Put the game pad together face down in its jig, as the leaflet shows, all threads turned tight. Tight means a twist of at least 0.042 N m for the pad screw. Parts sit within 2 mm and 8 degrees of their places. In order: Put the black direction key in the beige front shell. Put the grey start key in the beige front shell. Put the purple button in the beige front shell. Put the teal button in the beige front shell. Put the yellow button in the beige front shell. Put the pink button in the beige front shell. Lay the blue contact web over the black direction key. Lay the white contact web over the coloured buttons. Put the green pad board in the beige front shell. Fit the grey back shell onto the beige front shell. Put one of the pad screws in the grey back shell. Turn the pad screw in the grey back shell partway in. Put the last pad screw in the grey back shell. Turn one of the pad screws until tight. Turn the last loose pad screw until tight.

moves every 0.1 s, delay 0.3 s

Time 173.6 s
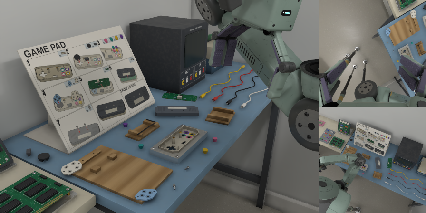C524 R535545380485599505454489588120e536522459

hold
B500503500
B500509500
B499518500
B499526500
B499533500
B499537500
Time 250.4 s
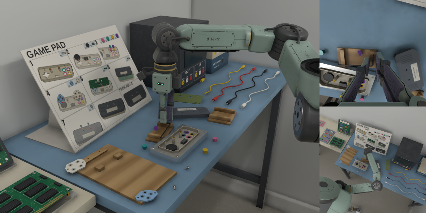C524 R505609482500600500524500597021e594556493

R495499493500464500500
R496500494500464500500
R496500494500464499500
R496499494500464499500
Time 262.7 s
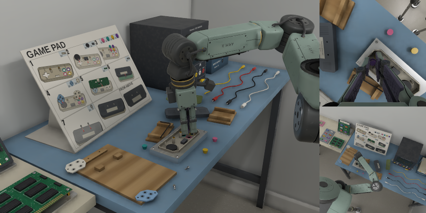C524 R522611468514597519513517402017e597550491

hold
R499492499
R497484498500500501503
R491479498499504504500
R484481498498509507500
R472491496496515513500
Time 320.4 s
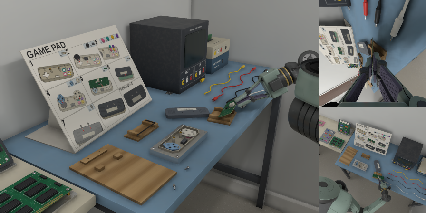C524 R568607507414550494550584478004e646630441

R500500500500500500536
hold
hold
hold
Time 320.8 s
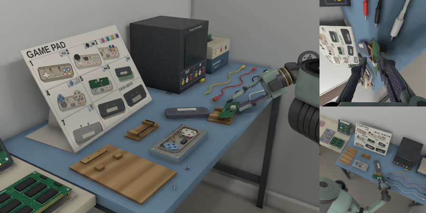C524 R568608507414550494550584478043e646630441

hold
hold
hold
R499500500
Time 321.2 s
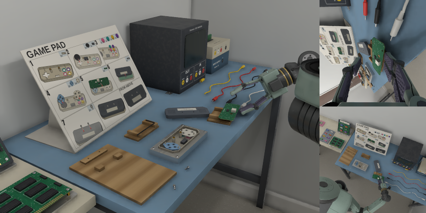C524 R568608507414550494550584478057e646630441

hold
R499501500
R499501501
R498501501
hold
R499501500
R500501500
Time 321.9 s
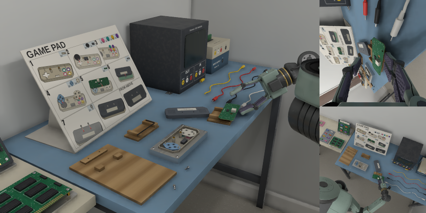C524 R568608507414550494550584478057e646630442

R505501501
R510500501
R513499501e500501498
R512496501e498502500
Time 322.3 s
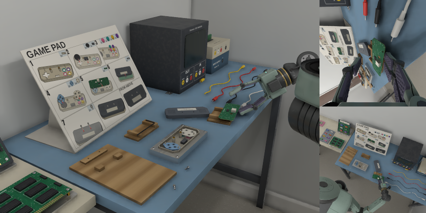C524 R567608507414550494550584478057e646630441

R508490500
R505483500
R503480500
R502483501
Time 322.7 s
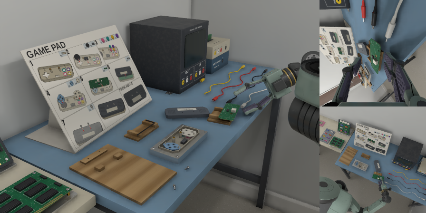C524 R572607507413550494550584478057e646630441

R501490500
R501497500
hold
hold
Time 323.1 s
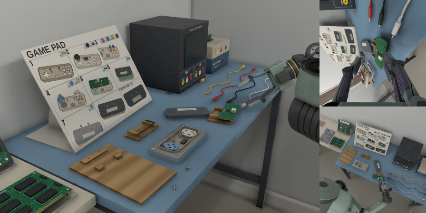C524 R574600507414550494550584478057e648625444

R497502498500502491466
R493504496499504480500
R490505494499505472500
R489506494499505470500
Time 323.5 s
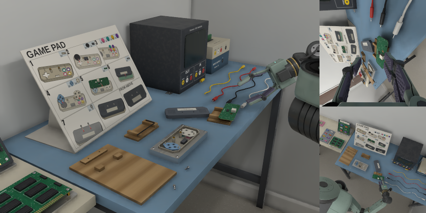C524 R573600507416553494553582478056e649624445

R488506494499506468500e515434527
R488507494499506467500e512418528
R489508494499506467500e501415530
R488508494499506468500e486416533
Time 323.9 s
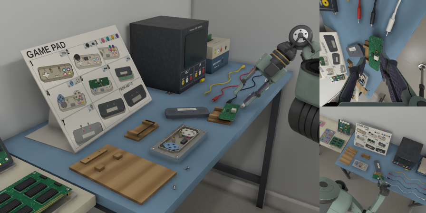C524 R569602505445583498580553471027e655604454

R489510495499505471500e478428530
R491510496500504476500e472439525
R495511498500502486500e483462512
R498510499500501495500e493481503
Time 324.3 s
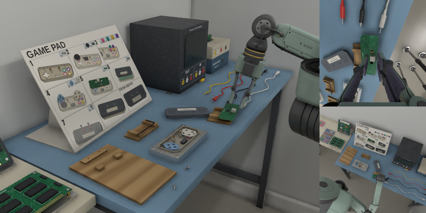C524 R564606502488599500593511464023e651570467

R500507500e501495498
hold
hold
hold
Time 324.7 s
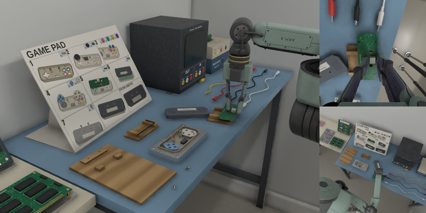C524 R563610502500600500592500462023e647559470

R500500500500500500487
hold
hold
hold
R500500500500500500494
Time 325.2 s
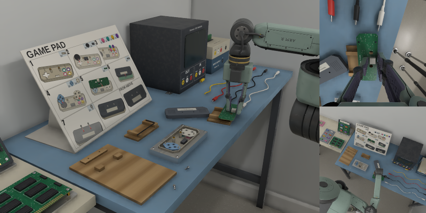C524 R563610502500600500592500462016e647559470

hold
R500498500
R499489499500499500500
R497481497500496500500
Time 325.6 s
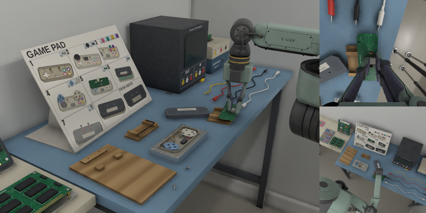C524 R563610502500600500592500462013e647559470

R492484493500484500504
R486492489500472500500
R483498486500466500500
R482500485500465500500
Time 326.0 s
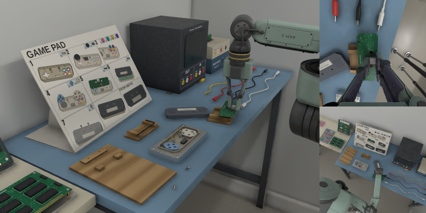C524 R562605501500600500594500466013e646557470

R480500485500464501500e488494508
R480500485500464501500e486492508
R480500484500465500500e486497510
R480500483500465500500
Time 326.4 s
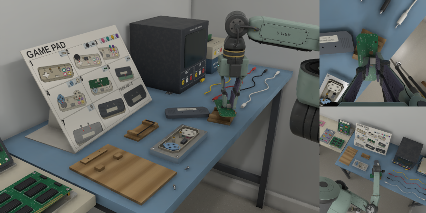C524 R555604495500600500599500514013e641557474

R479500484500465500500
R479500484500465501500
R478500482500464501500
R478500482500465500500
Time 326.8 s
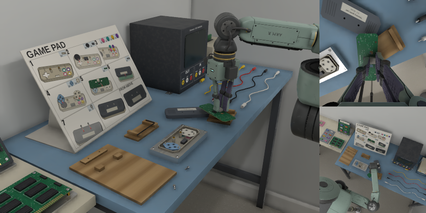C524 R546604489500600501580500560013e634557479

R477499482500464500500e477491510
R478499482500464500500e478488508
R478499481500464500500e477496510
R478500481499465501500e475505511
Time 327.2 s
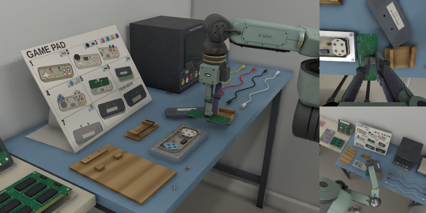C524 R537604481499600500540500592013e626558484

R478500480499465501500e473507511
R478500479500465500500
R479500479501465500500
R478500479500464500500
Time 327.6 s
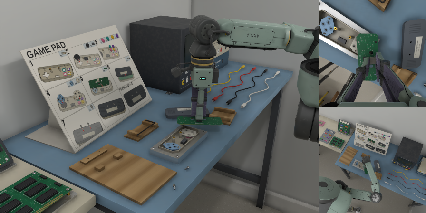C524 R528604474499600500489500599013e615557489

R478500478500464501500e472495505
R480501479500466501500e475488502
R484503483500473500500e479492502
R489505487500480500500
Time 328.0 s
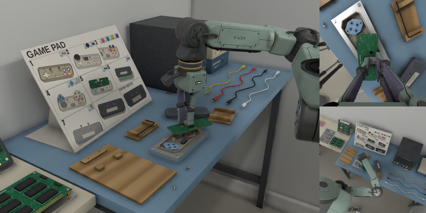C524 R519604465500600500441500581013e603558492

R494504493499489500500
hold
hold
hold
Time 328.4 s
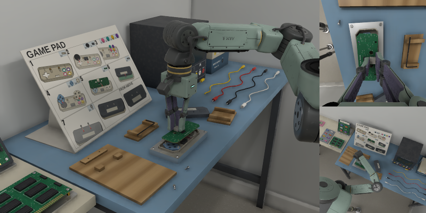C524 R513605458500600500417500555013e596557493

R500504500
R500507500501500499500
R500508500
R500507500
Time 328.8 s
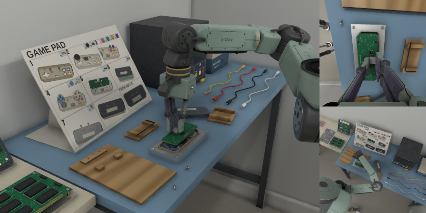C524 R513605458500600499416500554013e596557493

R500507500
R500506500
hold
R500501500
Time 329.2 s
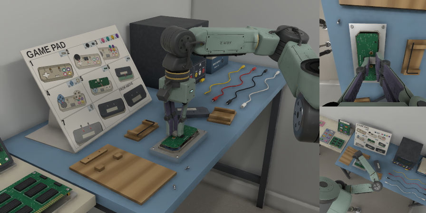C524 R513609458500600500416500554013e595558493

hold
hold
hold
R500500500500500500510
R500500500500500500505
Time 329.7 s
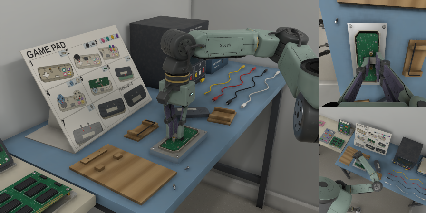C524 R513610458500600500416500554013e595558493

hold
hold
hold
hold
R500489500
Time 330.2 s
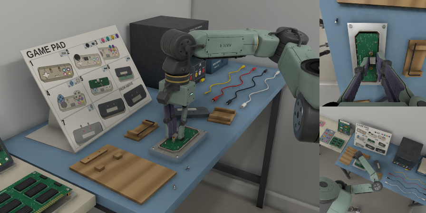C524 R513610458500600500416500554018e595558493

R501480503500501501540
R507479515500508505540
R515487528499516509540
R521493539498522513540
R524497546498525516535
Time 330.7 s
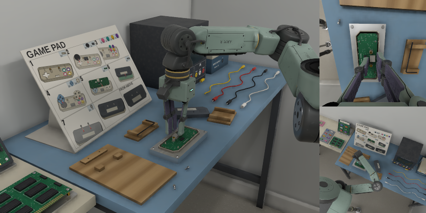C524 R513605459499600500417499555022e599556492

R524498548499527517500
R524499547499527516500
R524499547499527516500
R524499546499526516500
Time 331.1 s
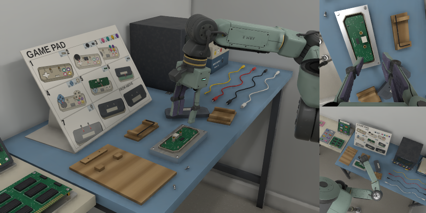C524 R522602475479598501440487579056e624565486

R521499540499523514500
R516500532500518511500
R510500521500512508500
R506500512500508504500
